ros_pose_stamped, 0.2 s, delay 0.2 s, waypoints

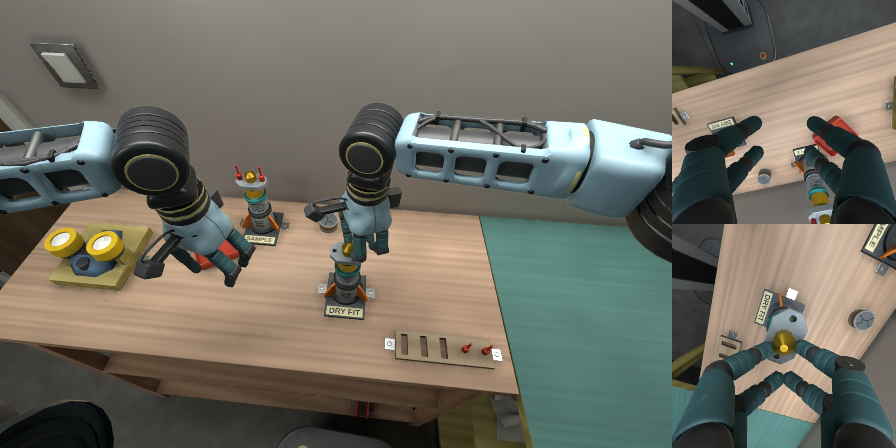R 438 15 1025, 1 0 -100, 91 42 0, 19, tips 17 -17 131, 19 18 132, -19 6 127, -19 -7 127. L 346 231 1056, 0 0 -100, 23 97 0, 46, tips 19 31 131, 19 -31 131, -19 -31 131, -19 31 131. Base. Camera 129 12 1481, 60 9 -79, 15 -99 0
right_pose: {position: {x: 0.4384, y: 0.0152, z: 1.0251}, orientation: {x: 0.538, y: 0.843, z: 0.000, w: 0.003}}
right_gripper: {position: 0.0188}
right_thumb: {thumb_x: 0.0173, thumb_y: -0.0171, thumb_z: 0.1305}
right_index: {index_x: 0.0186, index_y: 0.0180, index_z: 0.1316}
right_middle: {middle_x: -0.0186, middle_y: 0.0061, middle_z: 0.1273}
right_ring: {ring_x: -0.0186, ring_y: -0.0073, ring_z: 0.1273}
left_pose: {position: {x: 0.3464, y: 0.2307, z: 1.0558}, orientation: {x: 0.117, y: 0.993, z: 0.000, w: 0.000}}
left_gripper: {position: 0.0457}
left_thumb: {thumb_x: 0.0187, thumb_y: 0.0312, thumb_z: 0.1308}
left_index: {index_x: 0.0186, index_y: -0.0307, index_z: 0.1305}
left_middle: {middle_x: -0.0186, middle_y: -0.0308, middle_z: 0.1306}
left_ring: {ring_x: -0.0186, ring_y: 0.0309, ring_z: 0.1305}
base: {forward: 0.0000, left: 0.0000, turn_left: 0.000}

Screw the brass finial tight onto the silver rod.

right_pose: {position: {x: 0.4374, y: 0.0211, z: 1.0251}, orientation: {x: 0.531, y: 0.847, z: 0.001, w: 0.001}}
right_gripper: {position: 0.0337}
right_thumb: {thumb_x: 0.0184, thumb_y: -0.0248, thumb_z: 0.1306}
right_index: {index_x: 0.0186, index_y: 0.0244, index_z: 0.1306}
right_middle: {middle_x: -0.0186, middle_y: 0.0217, middle_z: 0.1303}
right_ring: {ring_x: -0.0186, ring_y: -0.0218, ring_z: 0.1304}
left_pose: {position: {x: 0.3456, y: 0.2317, z: 1.0560}, orientation: {x: 0.117, y: 0.993, z: -0.001, w: 0.000}}
left_gripper: {position: 0.0448}
left_index: {index_x: 0.0186, index_y: -0.0317, index_z: 0.1305}
left_ring: {ring_x: -0.0186, ring_y: 0.0308, ring_z: 0.1306}
base: {forward: -0.0001, left: -0.0001, turn_left: 0.000}
